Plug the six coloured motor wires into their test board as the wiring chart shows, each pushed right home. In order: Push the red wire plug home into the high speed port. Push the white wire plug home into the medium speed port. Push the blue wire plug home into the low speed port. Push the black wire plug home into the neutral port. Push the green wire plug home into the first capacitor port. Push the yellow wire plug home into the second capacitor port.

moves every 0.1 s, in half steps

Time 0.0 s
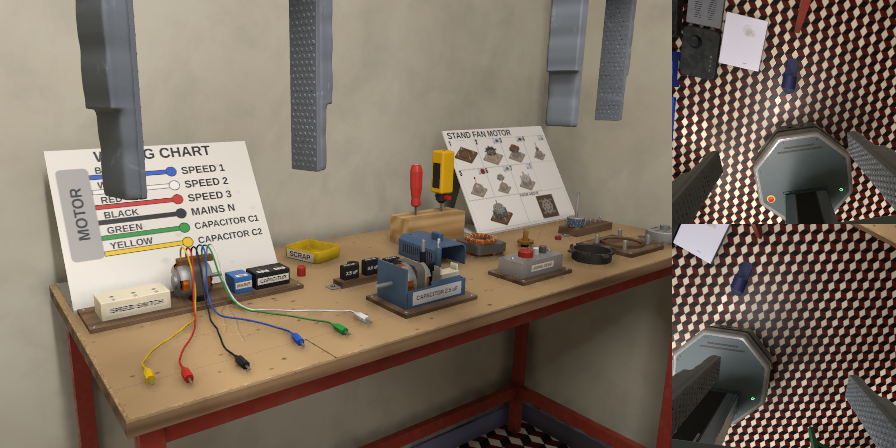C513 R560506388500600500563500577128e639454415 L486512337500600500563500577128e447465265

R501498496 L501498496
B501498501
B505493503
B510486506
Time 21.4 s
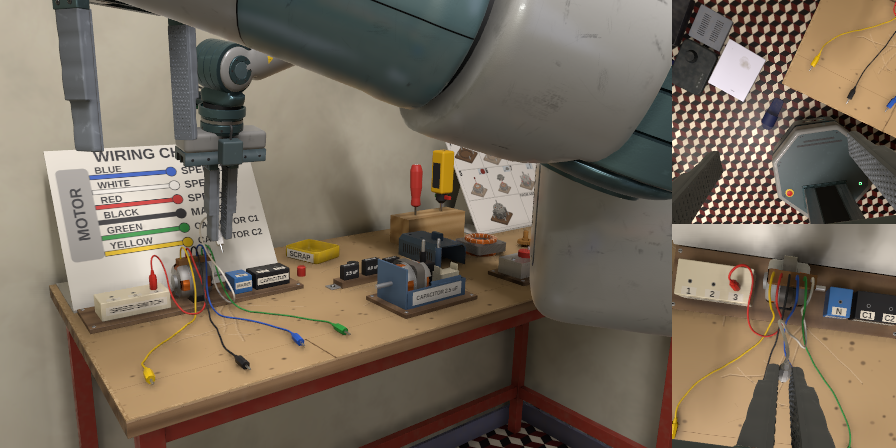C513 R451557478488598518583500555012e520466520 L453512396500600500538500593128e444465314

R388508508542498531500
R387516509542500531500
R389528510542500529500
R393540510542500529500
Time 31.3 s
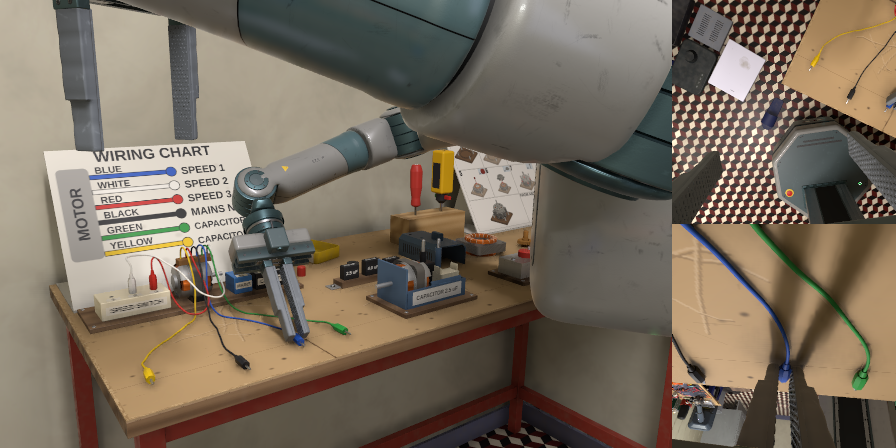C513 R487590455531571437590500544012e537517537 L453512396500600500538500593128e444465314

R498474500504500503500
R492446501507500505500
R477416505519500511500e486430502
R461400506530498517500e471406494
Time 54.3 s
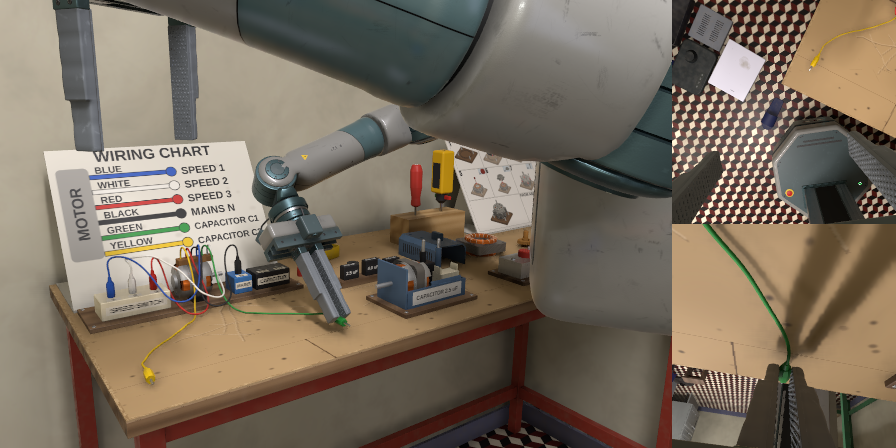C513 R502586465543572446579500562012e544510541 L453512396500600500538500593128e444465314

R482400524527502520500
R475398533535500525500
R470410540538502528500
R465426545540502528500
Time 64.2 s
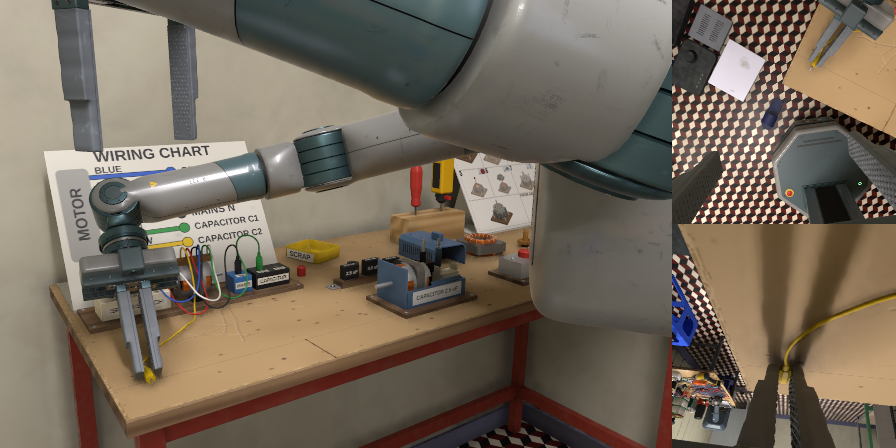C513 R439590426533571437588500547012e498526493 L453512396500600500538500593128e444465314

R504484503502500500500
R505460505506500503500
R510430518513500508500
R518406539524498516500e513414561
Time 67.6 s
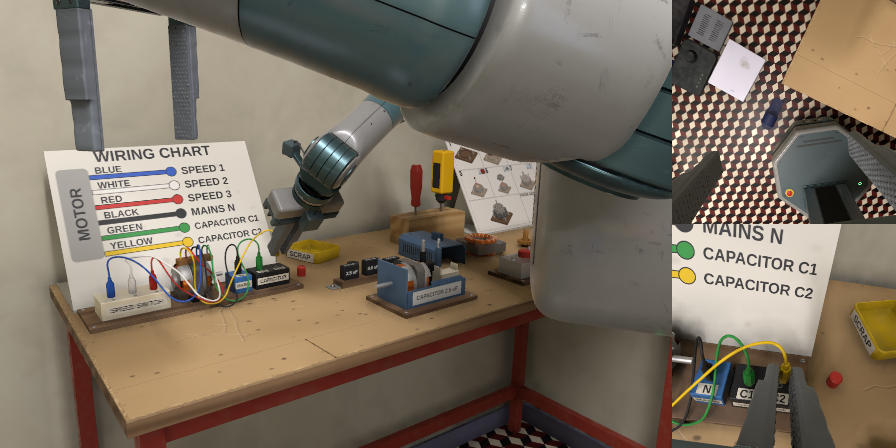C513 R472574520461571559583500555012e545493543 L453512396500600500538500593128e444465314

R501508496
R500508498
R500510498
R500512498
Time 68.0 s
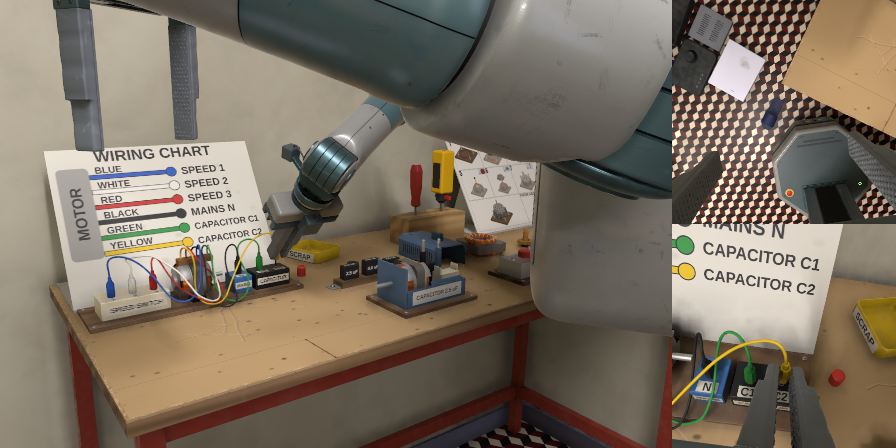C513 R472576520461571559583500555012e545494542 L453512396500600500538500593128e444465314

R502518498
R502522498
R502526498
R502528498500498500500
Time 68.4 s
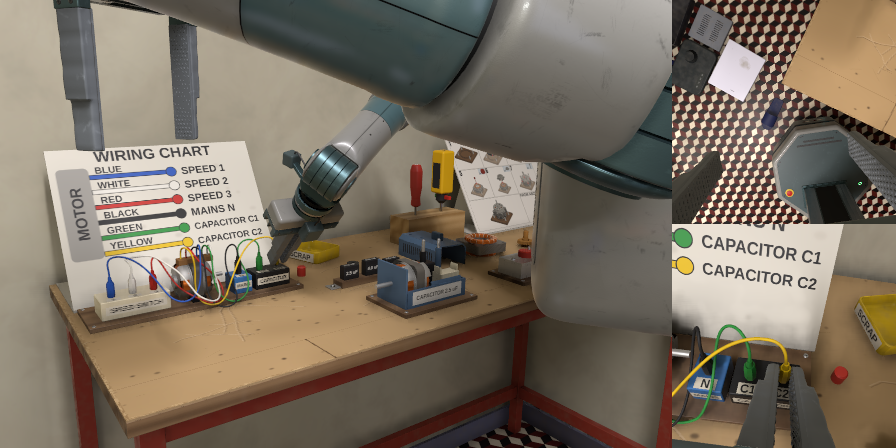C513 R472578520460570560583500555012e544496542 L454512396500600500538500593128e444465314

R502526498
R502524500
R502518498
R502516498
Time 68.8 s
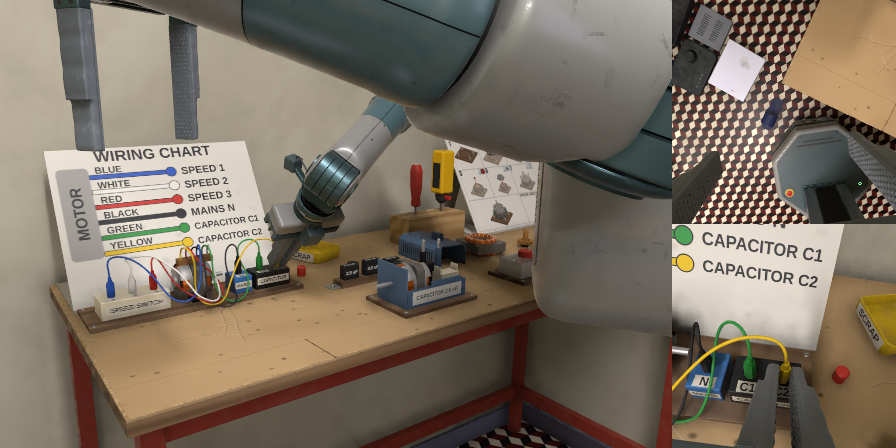C513 R472579520459568561583500556012e543497542 L454512396500600500538500593128e444465314

R502510498
R502502498
R502498498
R502494498
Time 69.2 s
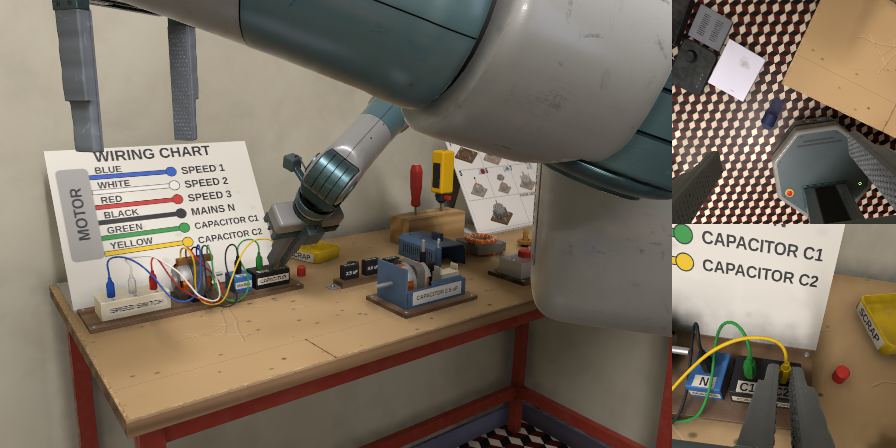C513 R472579520460569560583500556012e544497542 L453512396500600500538500593128e444465314

hold
hold
hold
R502494498500500500513
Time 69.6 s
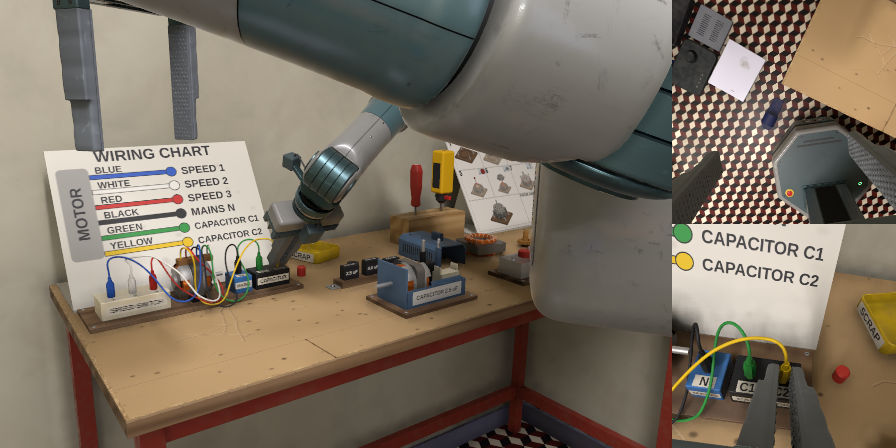C513 R472579520460570559583500556012e544496542 L453512396500600500538500593128e444465314

hold
hold
hold
R505490493
R511478481
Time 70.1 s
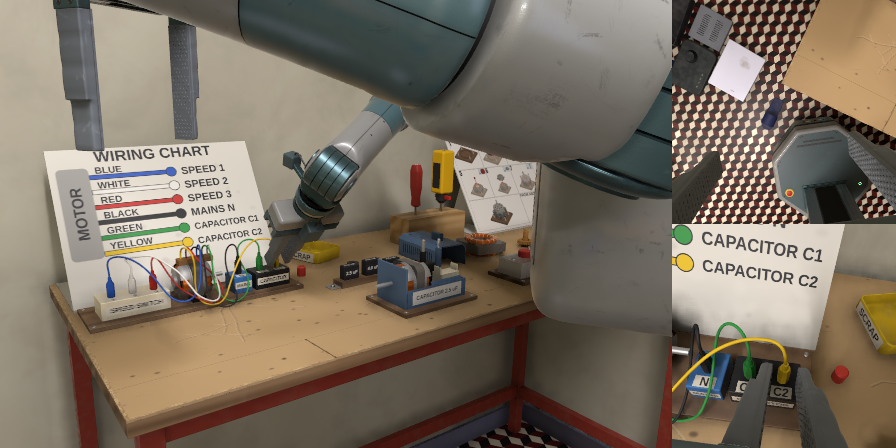C513 R472579520460570559583500556025e545496542 L454512396500600500538500593128e444465314

R521454467e491476495
R531432454e485462490
R536412449
R536402449
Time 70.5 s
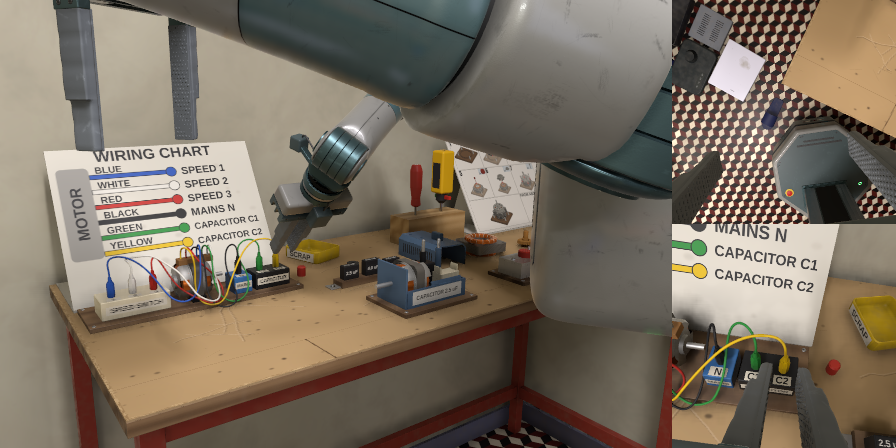C513 R476569513460570559583500556025e543490542 L453512396500600500538500593128e444465314

R533396454500502500500
R528392460
R523398469500502500540
R515412480500500500540
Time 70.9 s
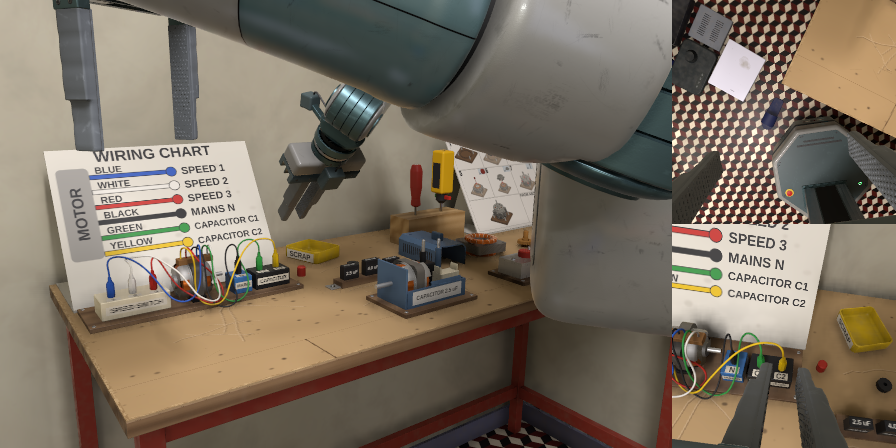C513 R481551506460570559583501556030e543481540 L453512396500600500538500593128e444465314

R510438489500500498540
R505464495500500498540
R502486498500502500540
R502494500502502500528e496490497
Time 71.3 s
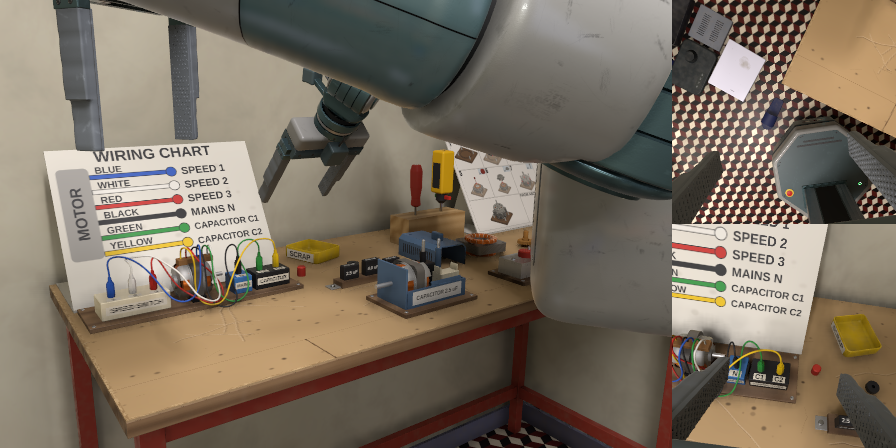C513 R482544505460571559583500556110e544476540 L454512396500600500538500593128e444465314

hold
R502498498
R502498498500500500500
hold
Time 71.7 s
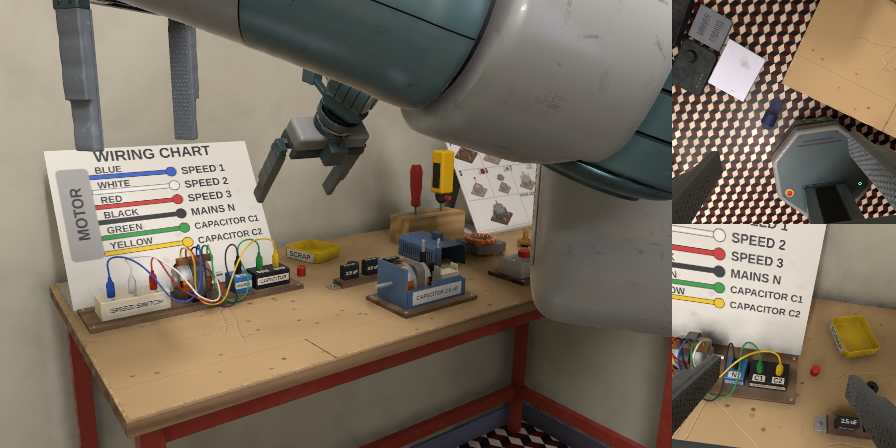C513 R482544505460570559583500555127e543475539 L453512396500600500538500593128e444465314

hold
hold
hold
hold
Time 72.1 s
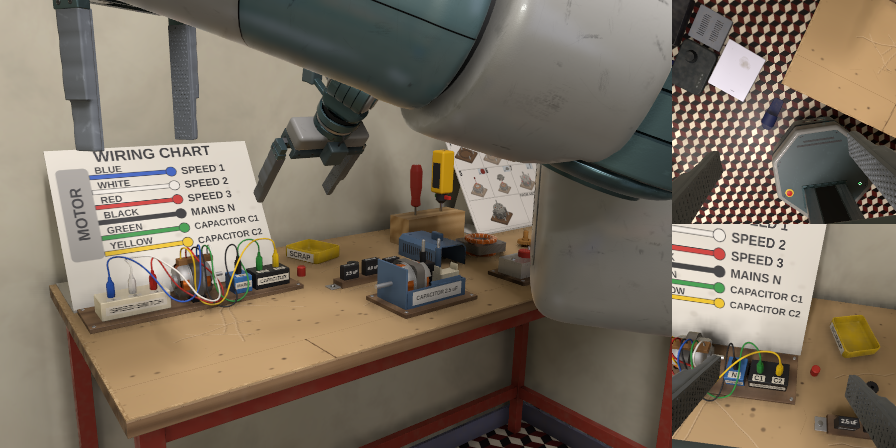C513 R482543505460570559583500555127e544475539 L453512396500600500538500593128e444465314

hold
hold
hold
hold
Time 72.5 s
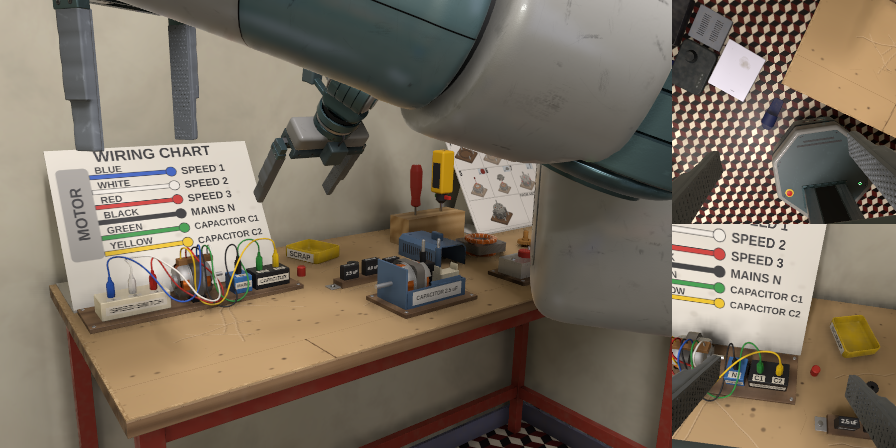C513 R482543505460570559583500555127e544475539 L453512396500600500538500593128e444465314

done
